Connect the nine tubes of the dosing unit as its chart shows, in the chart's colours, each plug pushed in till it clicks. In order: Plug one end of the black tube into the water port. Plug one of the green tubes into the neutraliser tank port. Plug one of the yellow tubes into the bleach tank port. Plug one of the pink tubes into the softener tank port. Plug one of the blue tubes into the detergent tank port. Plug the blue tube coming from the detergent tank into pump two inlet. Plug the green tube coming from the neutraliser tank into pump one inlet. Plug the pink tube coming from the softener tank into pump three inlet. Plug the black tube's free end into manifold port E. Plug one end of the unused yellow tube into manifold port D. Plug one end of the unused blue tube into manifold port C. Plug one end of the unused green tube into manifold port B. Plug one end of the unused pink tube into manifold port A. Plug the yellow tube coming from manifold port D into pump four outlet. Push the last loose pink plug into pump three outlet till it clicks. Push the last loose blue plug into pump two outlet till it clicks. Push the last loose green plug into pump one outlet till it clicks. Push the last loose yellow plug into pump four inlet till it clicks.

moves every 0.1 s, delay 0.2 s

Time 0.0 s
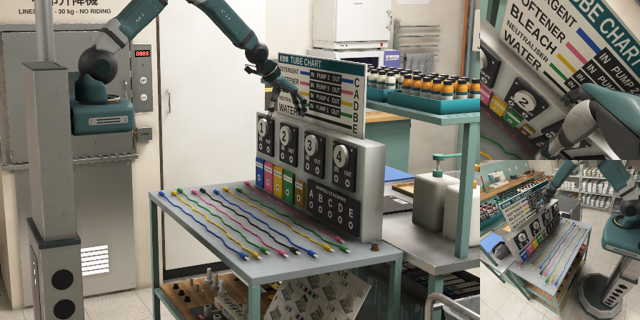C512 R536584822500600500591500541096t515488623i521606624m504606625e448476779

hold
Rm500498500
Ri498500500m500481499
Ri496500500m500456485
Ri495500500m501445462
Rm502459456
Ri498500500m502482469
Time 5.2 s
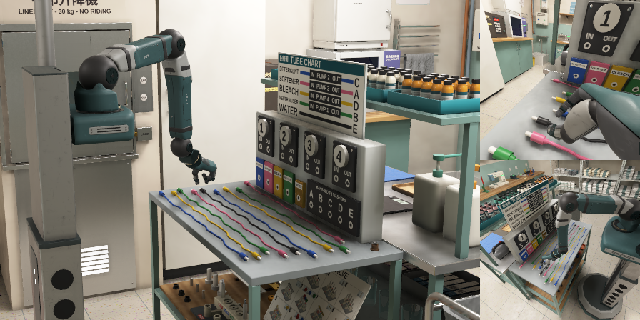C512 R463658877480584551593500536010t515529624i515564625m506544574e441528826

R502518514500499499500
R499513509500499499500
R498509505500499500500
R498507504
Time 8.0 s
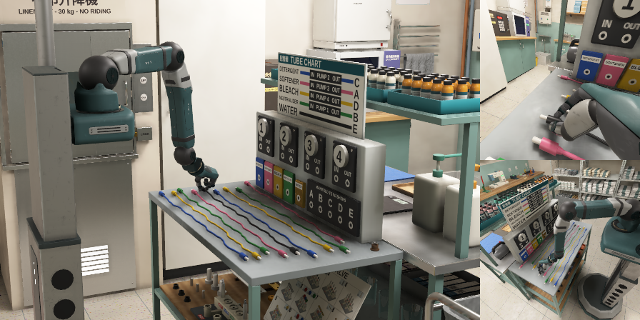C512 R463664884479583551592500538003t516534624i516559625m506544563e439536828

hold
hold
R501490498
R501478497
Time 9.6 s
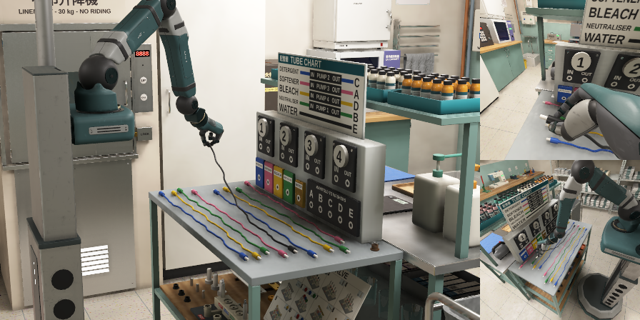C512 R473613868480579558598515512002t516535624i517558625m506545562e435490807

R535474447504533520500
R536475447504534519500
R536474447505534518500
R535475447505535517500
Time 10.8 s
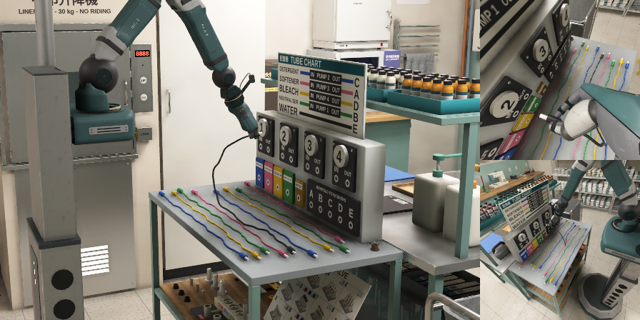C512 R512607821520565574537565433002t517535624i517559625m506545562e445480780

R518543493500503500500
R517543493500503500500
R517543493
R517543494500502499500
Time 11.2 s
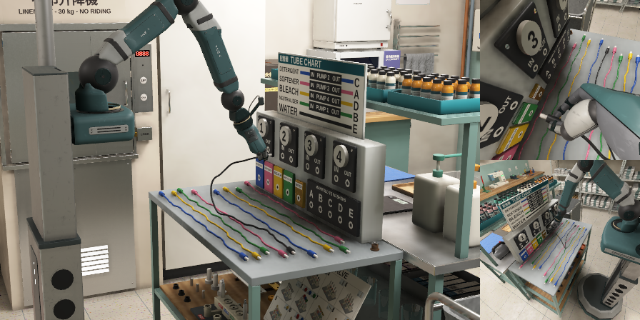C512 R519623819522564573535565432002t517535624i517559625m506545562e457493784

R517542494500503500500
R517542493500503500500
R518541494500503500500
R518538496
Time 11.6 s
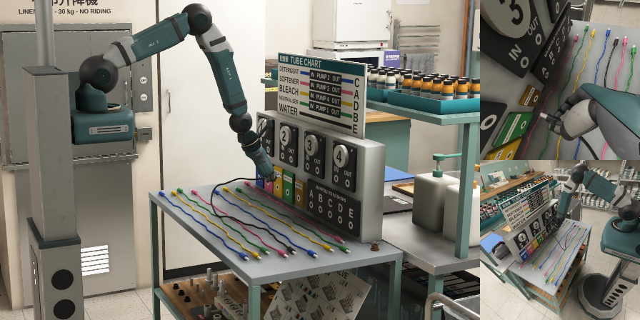C512 R526641817525564572532565431002t518535624i517559625m506545562e467510785

R518529499
R518519501500501499500
R517512503
R515508504t501523491i504476489
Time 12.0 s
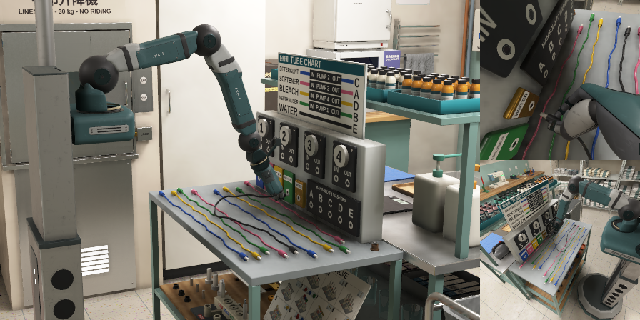C512 R535655818527564572531565431002t519535624i517559625m506545562e472523786

R509504503t501521492i503478490
R503501501500500500500t500513496i502486495
R500499500t500511497i502487496
Rt500512496i500487495
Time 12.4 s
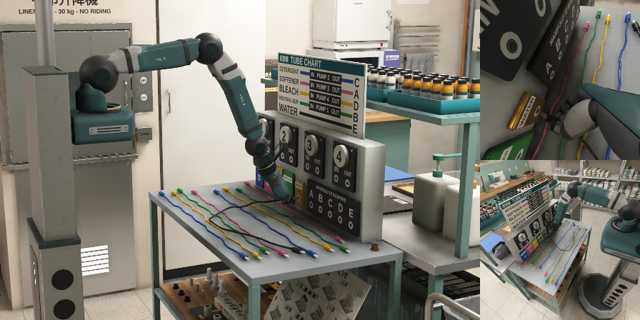C512 R538656819527564572531565431003t518534624i517559625m506545562e473527786

hold
hold
R503499499497496501500
R506499498495492501500
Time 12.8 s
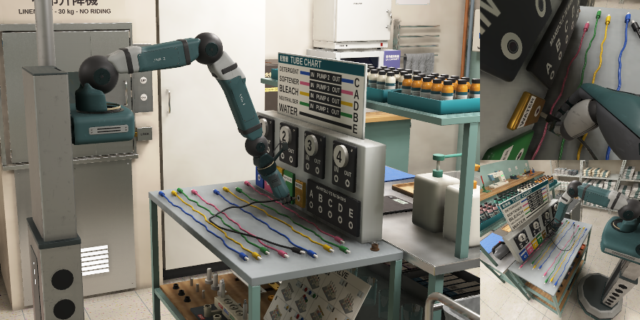C512 R538656819527564572531565431003t518534624i516558625m506545562e473527786

R507499498496492501500
R505500499497495501500
R504500501
R504500501
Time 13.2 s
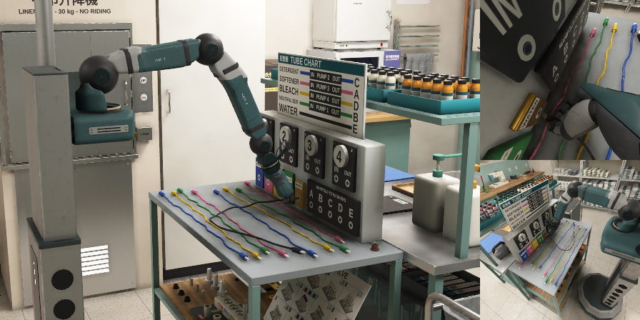C512 R540656818519569570537561430003t518534624i516558625m506545562e473528785

R504500502
R503500501
R502500501
hold
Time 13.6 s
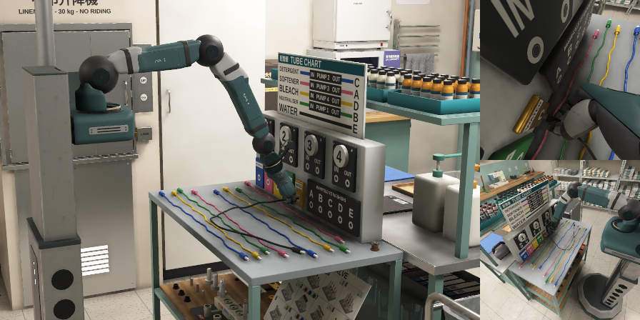C512 R541656819518569570537561430003t518533624i516558625m506545562e474529785

hold
R502499501t499514496
Ri502486495
R502499501t500518494i503483494
Rt502521492i504480492
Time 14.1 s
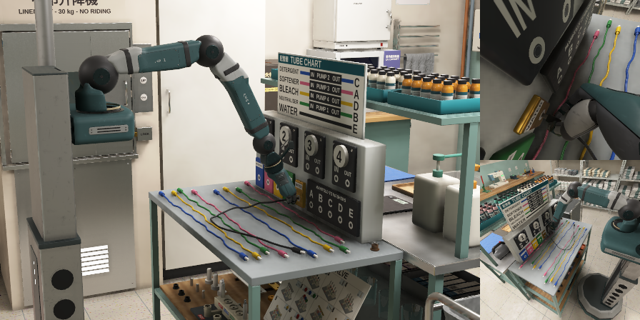C512 R541656819518569570537561430003t517534624i516559625m506545562e474529785

R502499502t502524491i504477490
R503499502t502526489i504473487
R504499503t503528487i503470484
R505499504t503529486i504469483
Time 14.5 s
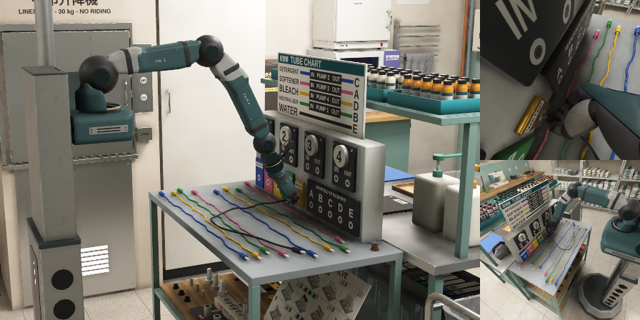C512 R542656819518569570537561430002t517535624i519559626m506545562e474529785

R505499505i505469484
R506499504i506470485
R506499504
hold
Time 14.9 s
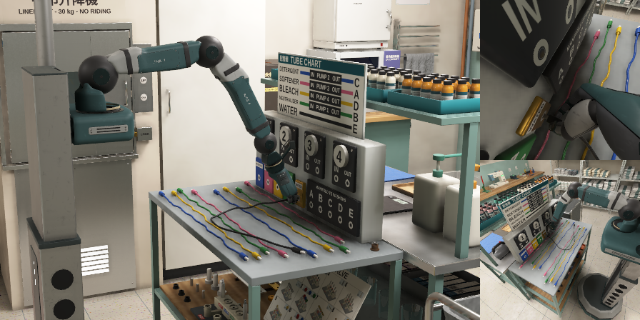C512 R542656819518569570536561430002t515535624i516559625m506545562e474530785

hold
hold
hold
hold
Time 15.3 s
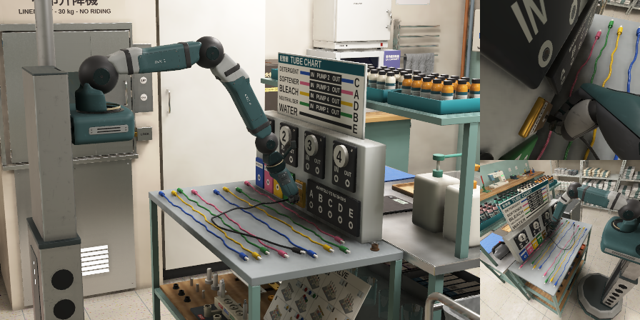C512 R543656820518569570537561430002t516535624i516559625m506545562e474530785

R501500501t504522491i505476489
R500500500500500500500t501508498i501492498
R499500500t500499500i500501500
R497500499501501500500t500497500i500503500
R493500498502503500500t500496500i500505500
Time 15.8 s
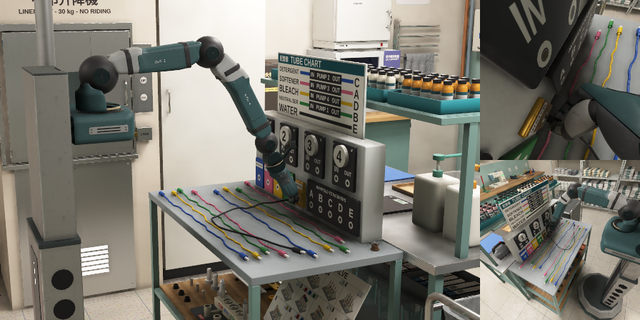C512 R543656820518569570536561430005t516533624i515561626m506545562e474530785

R489500497503505499500
R490500497503505499500m500500502
R492501497t499498500
Rm500499507
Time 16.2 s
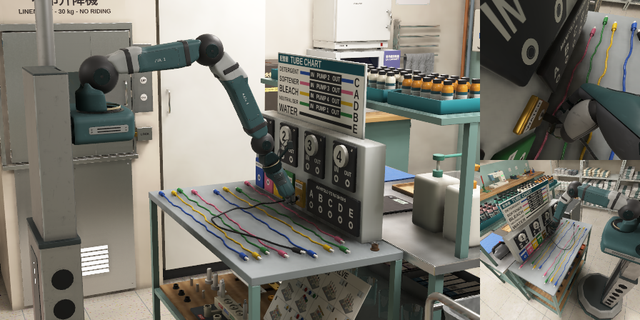C512 R540656819523566571533563430010t516530624i516565626m506545563e473528785

R499500500500501500500m500499504
Rm500499507
Rm500500505
R500500500500500500500t500504500i500494499m500500505
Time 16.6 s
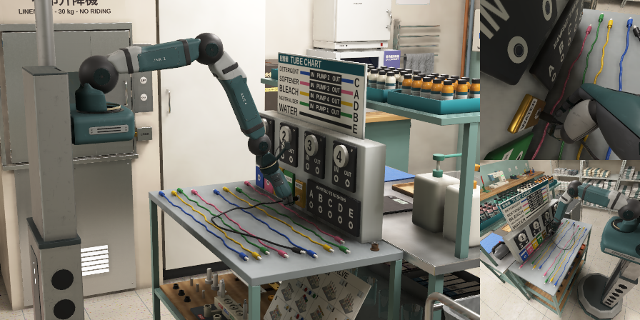C512 R539656818524566571532564430010t515529624i516565626m507544569e473527785

R499500499
R498501499t500504500i500494500
Rt500504500i501496500
Ri501496500
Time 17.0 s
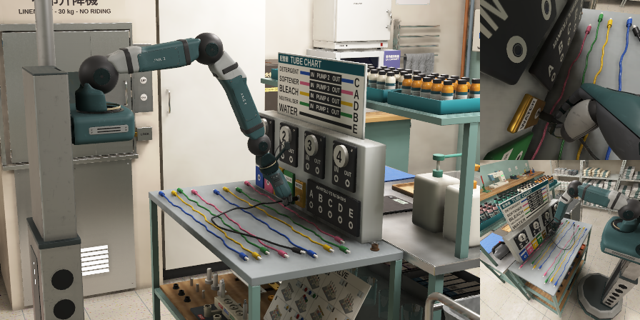C512 R538656818524566571532564430004t515532624i516560625m507544574e473527785

Rt500504500i501495500
Rt500504500i500498500
Rt500504500i500501500
Rt500507498i501491497
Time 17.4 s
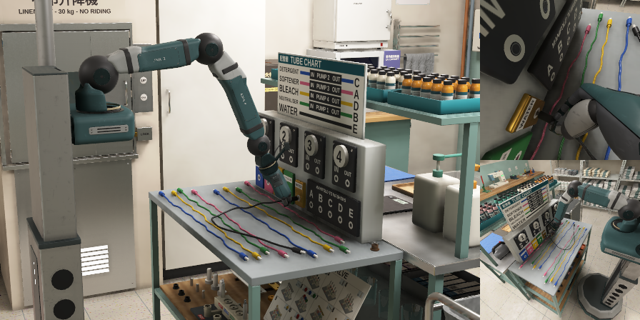C512 R538656818524566571532564430000t515536625i516557626m507544574e473527785

Rt502520492i504478491m500500498
Rt504531485i507467483m500500497
Rt504534482i507465480m500500497
Rm500500497
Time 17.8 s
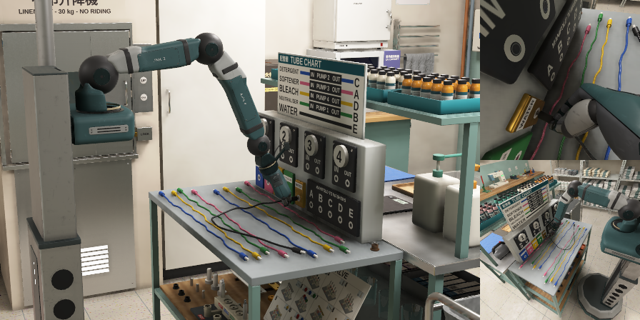C512 R538656818524566571532564430000t515538624i516555625m507544571e473527785

Rt504531485i507469483m500500497
Rt503526488i505473486m500500497
R502500501t502520492i504478491m500500497
R503499501t501514495i503484494m500500497
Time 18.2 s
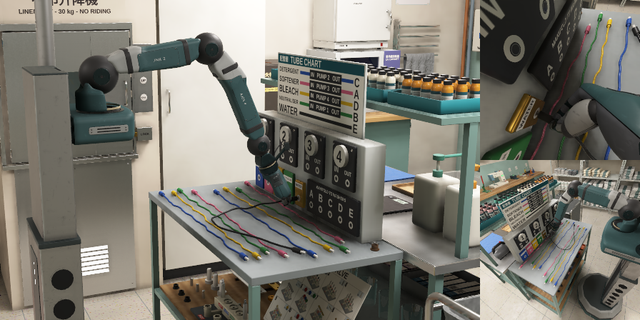C512 R538656818524566571532564430000t516538624i516555626m507544568e473527785

R505499503t501509497i502489496m500500497
R507498505t500507498i501491498m500500499
R509498506m500500502
R510498507m500500503
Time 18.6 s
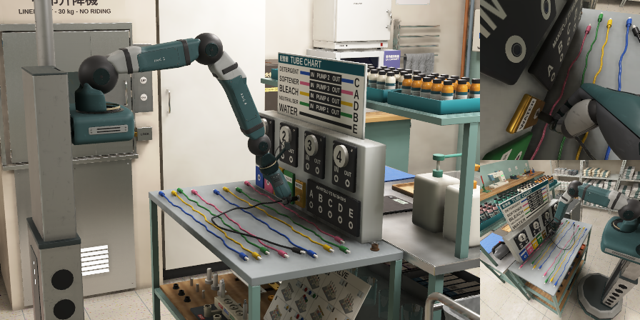C512 R539656818524566571532564430000t514537624i516555626m507544565e473528785

R511498508500499499500t502508498i502489496m500500504
R513498510
R514497511
Rm500500501
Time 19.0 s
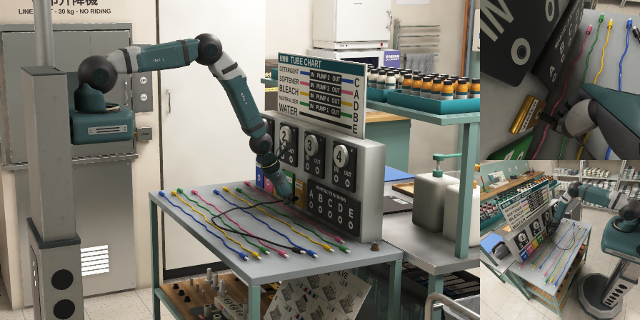C512 R539656818522567571531564430000t513538624i516557627m507544569e473528785

R514497511
R514497512
hold
hold
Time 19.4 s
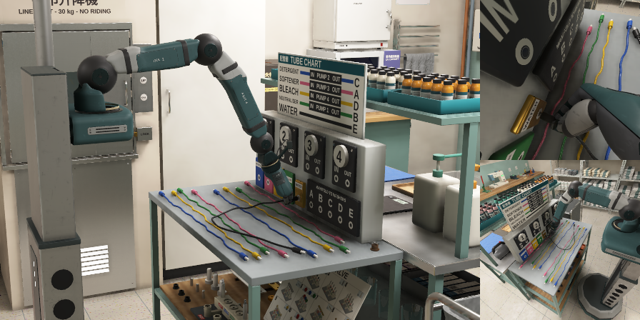C512 R539655819522567571531564430000t513540624i515558627m507544570e473528786

hold
R514497512
hold
R515497513
hold
R515496513
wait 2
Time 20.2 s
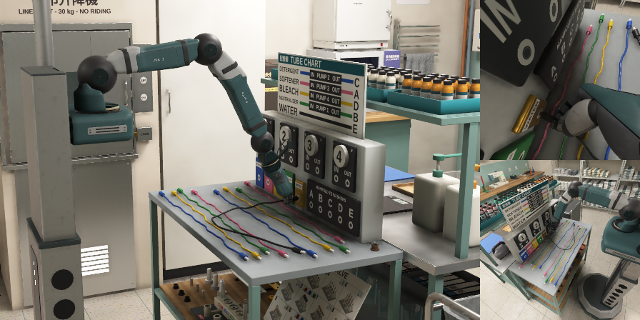C512 R540655819522567571530564429000t513541624i515559627m507544570e473528786

hold
R515497513
R516497513
R517496514
R518496515501499496500
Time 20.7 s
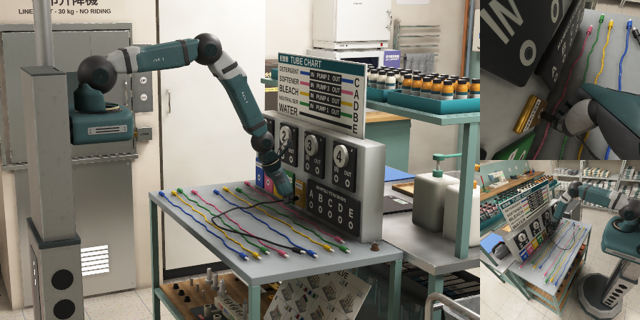C512 R540655819522568571530564429000t513541623i515560627m507544570e473528786

hold
hold
R507502511
hold
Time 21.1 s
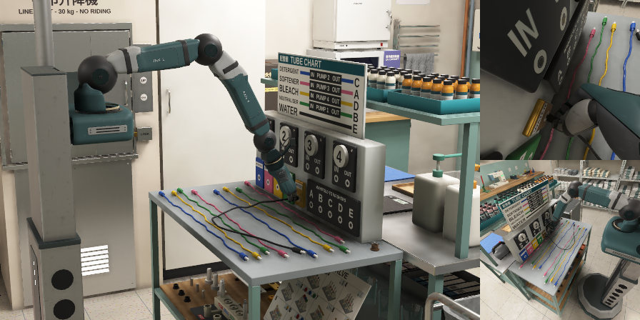C512 R544654820523567571532564430000t514543623i515561627m507544570e473529786

R500501508
R500505505
R500508502500501500500
R499508502i502485496
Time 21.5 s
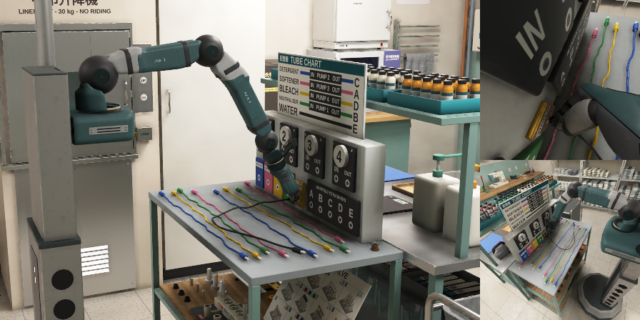C512 R545654820523566571533564430000t515543623i515560627m507544570e474529786

Rt500506498i502488497
hold
hold
R499503502500500500500t499505499i501492498
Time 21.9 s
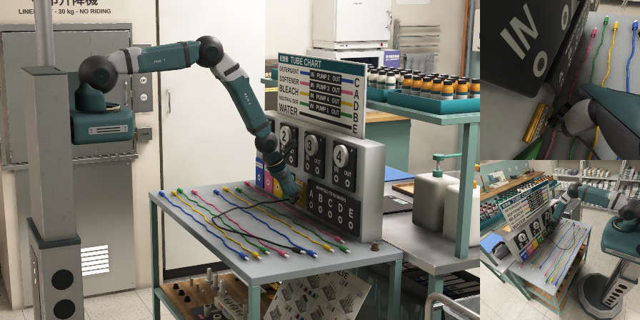C512 R544655819524566571532564430000t516540624i516557627m507544570e474530785

R499500500t499502499i500497499
R498500500t500499500i500501500
R495501500t500497500i500504500
R490503499t500495500i499506500
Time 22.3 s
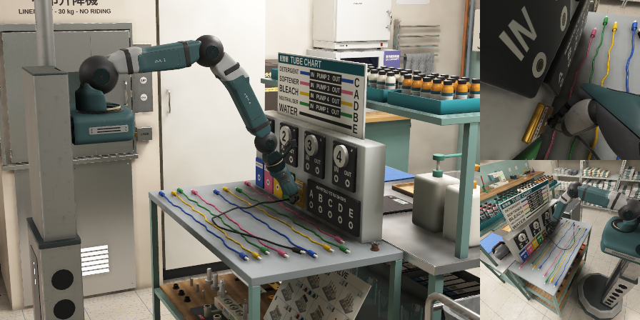C512 R544654819524566571532564430000t516539624i516557627m507544570e474529785

R487504499t499487500i498513498m500500502
R487504499t498486500i498513496m500500503
R490503499t498490500
Rt499500500i500501499m500500502
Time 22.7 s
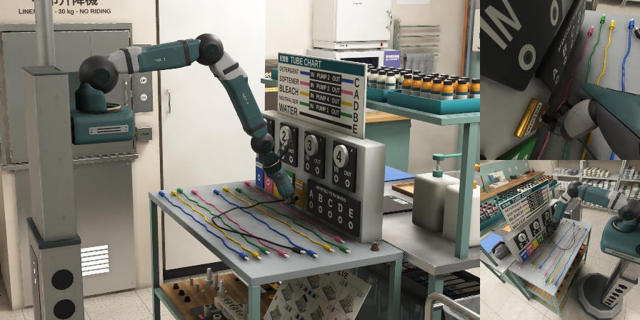C512 R540656819524566571532564430011t516528624i515565626m507544572e473528785

Ri500497501
Rt500504500
Ri500497501
hold
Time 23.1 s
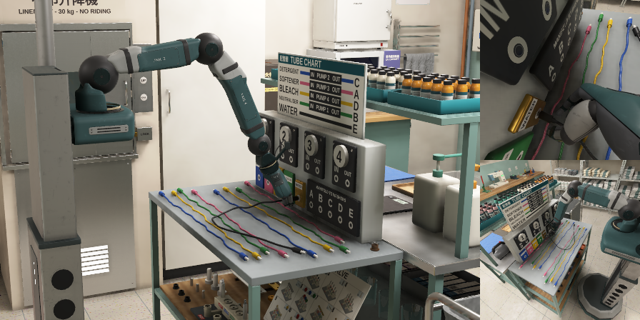C512 R539656818524566571532564430012t515528624i515567625m507544574e473527785

Rt500504500i500496500
R500501500i501495500
R500502501i501495500
Rt500504500i500495500
Ri500495500
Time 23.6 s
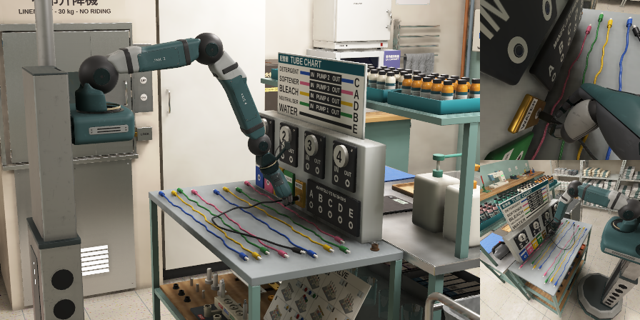C512 R539656818524566571532564430006t515532624i515562625m507544574e473528786

Rt500504500i500495500
Rt500504500i501495500
Rt500504500i500498500
Rt500506498i501492497
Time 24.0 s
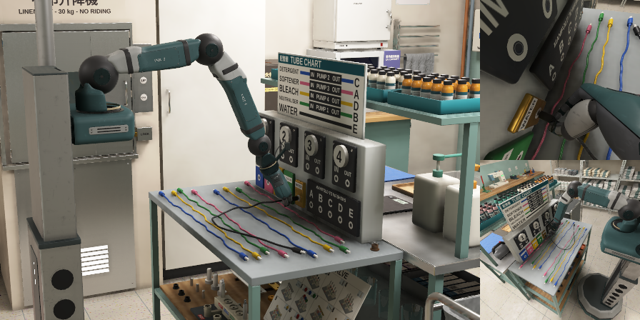C512 R539656818524566571532564430000t515535624i516557626m507544574e473528786

Rt502521492i504477490m500500498
Rt504532484i507466482m500500497
Rt504534483i507464480m500500497
Rm500500497
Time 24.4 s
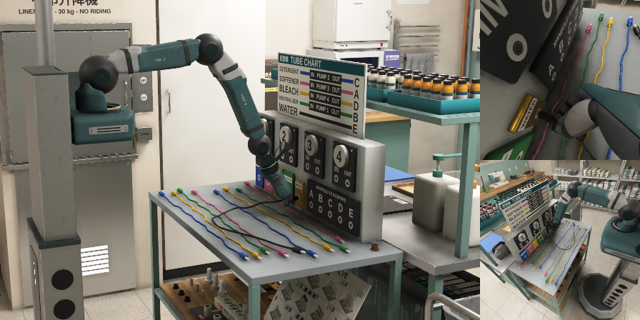C512 R539657818524566571532564430000t516537624i516554626m507544572e473528786

Rm500500497
Rt504535482m500500497
R502500500i507465479m500500497
R504499500
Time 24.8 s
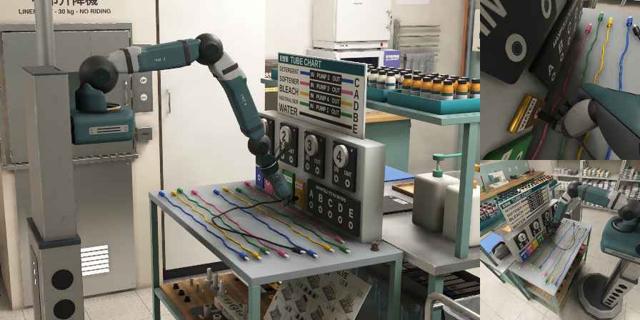C512 R539657818524566571532564430000t516537624i516554626m507544568e473528786

R506498503m500500497
R509497505
R511497507m500500497
R513496509
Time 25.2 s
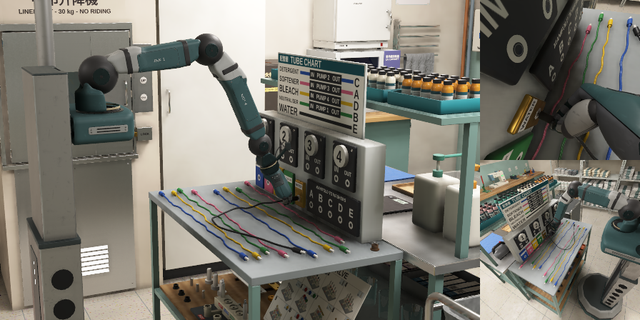C512 R539656818524566571531564430000t514537624i516554626m507544565e473528785

R513496510
R513496510501499498500m500501499
R514496510
R514495511
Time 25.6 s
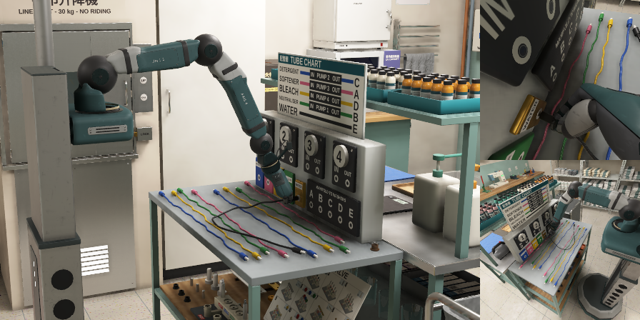C512 R539656819523567571531564430000t513538624i516555626m507544563e473529786

hold
hold
hold
hold
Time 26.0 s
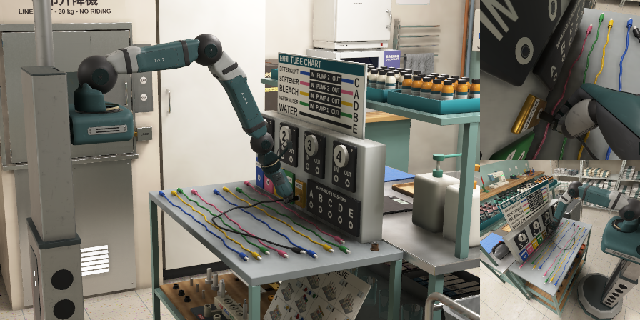C512 R539656819522567571530564430000t513539624i516556626m507545563e473529786

R515497511
hold
R516496512
hold
hold
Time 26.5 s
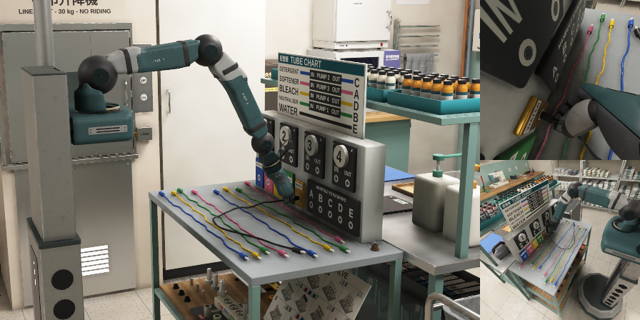C512 R541656819522567571530564430000t513539623i516556626m507545563e473529786

hold
R505499504501500497500
R499502498
R497502498
